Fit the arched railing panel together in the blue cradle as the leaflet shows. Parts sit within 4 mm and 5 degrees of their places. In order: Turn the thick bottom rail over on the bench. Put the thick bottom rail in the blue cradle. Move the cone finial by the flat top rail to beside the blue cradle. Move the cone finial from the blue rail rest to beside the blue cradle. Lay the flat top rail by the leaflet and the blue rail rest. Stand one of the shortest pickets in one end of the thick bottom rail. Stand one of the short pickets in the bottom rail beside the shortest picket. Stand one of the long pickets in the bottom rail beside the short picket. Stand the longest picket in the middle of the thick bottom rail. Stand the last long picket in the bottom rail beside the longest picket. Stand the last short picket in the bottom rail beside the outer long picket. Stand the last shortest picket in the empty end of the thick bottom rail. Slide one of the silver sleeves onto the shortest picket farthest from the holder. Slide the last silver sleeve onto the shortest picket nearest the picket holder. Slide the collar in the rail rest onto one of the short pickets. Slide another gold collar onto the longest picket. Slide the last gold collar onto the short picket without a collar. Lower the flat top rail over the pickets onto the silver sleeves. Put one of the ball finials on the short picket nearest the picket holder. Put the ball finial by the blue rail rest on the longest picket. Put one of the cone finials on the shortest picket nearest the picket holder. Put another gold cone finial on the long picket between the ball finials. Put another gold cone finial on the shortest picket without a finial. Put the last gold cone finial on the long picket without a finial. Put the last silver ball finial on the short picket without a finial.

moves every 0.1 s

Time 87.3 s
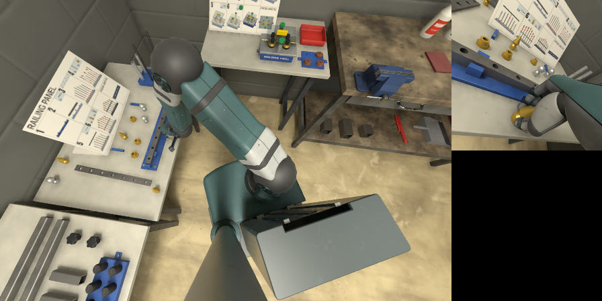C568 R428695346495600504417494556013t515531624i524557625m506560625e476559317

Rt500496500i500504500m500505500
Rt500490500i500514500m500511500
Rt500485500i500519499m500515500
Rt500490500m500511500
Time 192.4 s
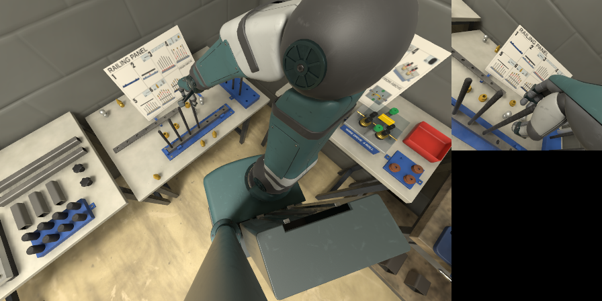C568 R463637359500600500438500578033t515523624i524571626m506571625e525526288

R500475500t500494500i500506500m500506500
R500467500
R501469502
R506479513500503500500
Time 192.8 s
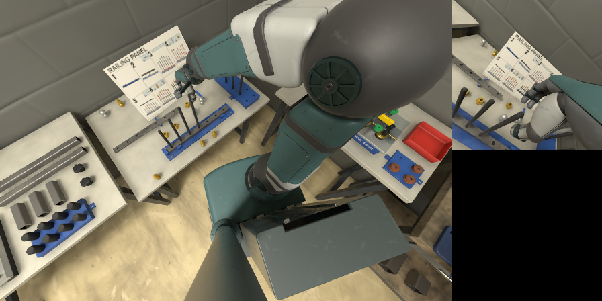C568 R463626360500600500438500579044t515517624i524577626m506577625e530525282

R512490525500505499500
R517497538500508499500
R521499546501509499500
R524500549501509499500
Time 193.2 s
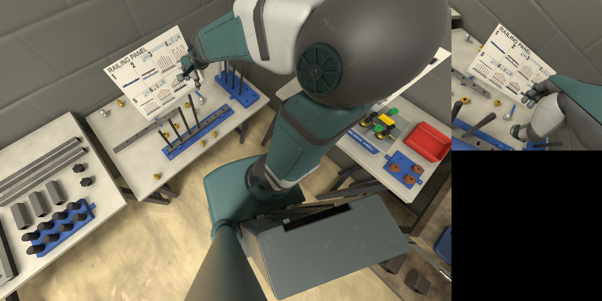C568 R469623373501600500446500584045t515517624i524577626m506577625e528525286

R525500550501509499500
R526500551501508499500
R526501552501508499500
R526503551501508499500
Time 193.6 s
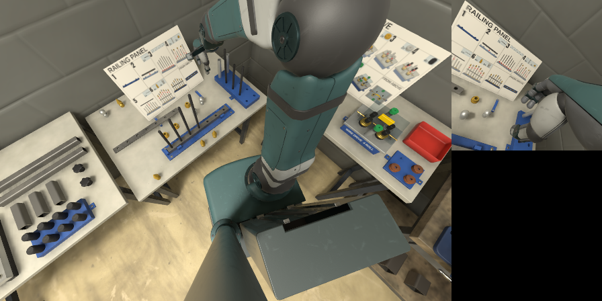C568 R478623393503600501457501590045t515517624i524577626m506577625e524528298

R526504551501509500500
R526506551501509500500
R526507550501509501500
R526509550500509501500
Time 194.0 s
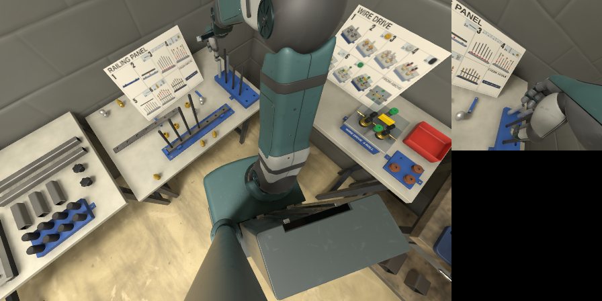C568 R488625413502600500468501595045t515517624i524577626m506577625e522533312

R526509550500509501500
R525510548501508501500
R522511544501507501500
R517512532501505501500
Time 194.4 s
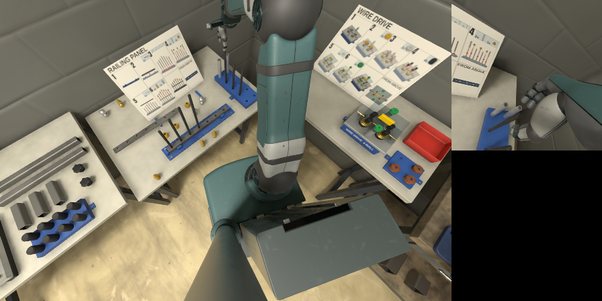C568 R497629432501600499479501598045t515517624i524577626m506577625e523541326

R511512519501503501500
R505507508
R502503502
hold
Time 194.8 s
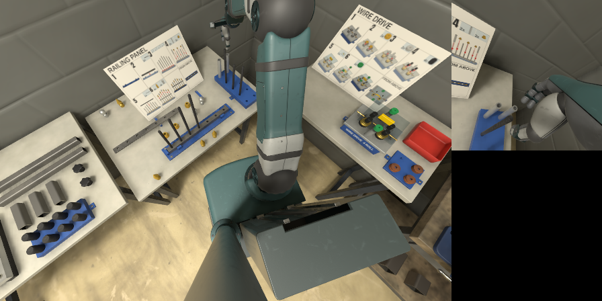C568 R499632437500600500482500598045t515517624i524577626m506577625e523544331

R501500500500500500500
hold
R500500500
R500501500t500505500i500495500m500495500
R499508500
R498516501t500505500i500495500m500495500
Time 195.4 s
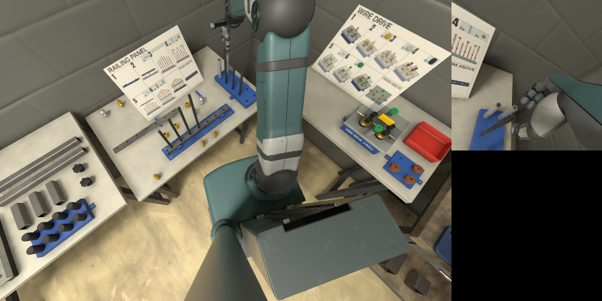C568 R499633438500600500482500598038t515520624i524573626m506573625e523544331

R498525501t500504500i500494500m500495500
R499530500t500503500i500494500m500495500
R500527500t500503500i500494500m500495500
R500520500t500503500i500494500m500495500
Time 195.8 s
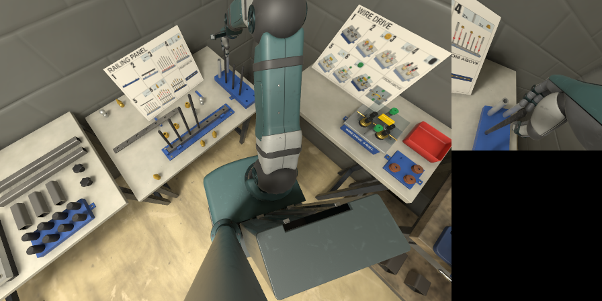C568 R499644438500600500482500598028t515524624i524567626m506568625e522548335

R500511500t500504500i500494500m500495500
Rt500504500i500494500m500495500
Rt500504500i500494500m500495500
Rt500504500i500494500m500495500
